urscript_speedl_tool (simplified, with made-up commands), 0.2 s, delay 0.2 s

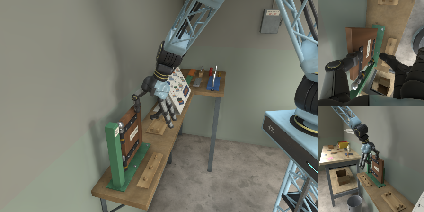R -62 435 815, -36 93 11, 90 37 -21, 50, tips 0 -38 176, 30 125 157, 0 34 178, -30 122 159. Camera 668, -1 45 89, 100 1 0

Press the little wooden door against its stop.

speedl(in_tool([-0.001, 0.023, -0.140, 0.00, 0.00, 0.00]), a=5)
rq_move(175)
set_thumb([0.000, 0.005, 0.000])
set_index([0.000, 0.000, 0.000])
set_middle([0.000, 0.000, 0.000])
set_ring([0.000, 0.000, 0.000])
